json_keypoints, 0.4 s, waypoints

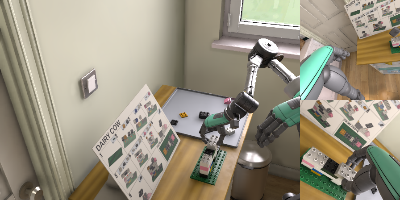R 469 -183 101, 0 -1 -100, 91 -42 0, 30, tips 15 22 124, 24 67 125, 7 66 125, -10 43 56, -22 42 51. L 349 95 346, 0 0 -100, -100 0 0, 96, tips 15 12 123, 21 -106 124, 4 -106 125, -13 -107 122, -28 -104 102. Base. Camera 691 751 909, 1 -84 -54, -100 2 -5
{"right": {"points": [468.8, -181.8, 221.3, 446.2, -172.7, 101.3, 491.1, -193.5, 101.4], "thumb": [14.8, 22.3, 124.3], "index": [23.5, 67.1, 124.8], "middle": [7.0, 66.4, 124.9], "ring": [-10.1, 43.2, 55.8], "little": [-21.8, 41.7, 51.0]}, "left": {"points": [349.4, 95.2, 466.1, 291.2, 95.1, 346.2, 407.2, 95.2, 346.0], "thumb": [15.1, 12.0, 123.1], "index": [21.1, -105.7, 124.2], "middle": [4.0, -106.3, 125.3], "ring": [-12.5, -106.9, 121.6], "little": [-28.1, -104.4, 102.2]}, "base": [0.0, 0.0, 0.000]}

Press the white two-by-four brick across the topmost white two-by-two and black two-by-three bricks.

{"right": {"points": [466.6, -205.8, 258.3, 435.6, -190.2, 138.2, 497.2, -224.0, 138.5], "thumb": [14.7, 11.8, 124.4], "index": [23.6, 80.4, 124.9], "middle": [6.8, 80.8, 125.0], "ring": [-10.1, 42.2, 57.8], "little": [-21.8, 40.7, 52.0]}, "left": {"points": [349.1, 95.0, 466.4, 291.0, 95.0, 346.4, 407.0, 95.1, 346.3]}, "base": [-0.1, -0.1, 0.000]}
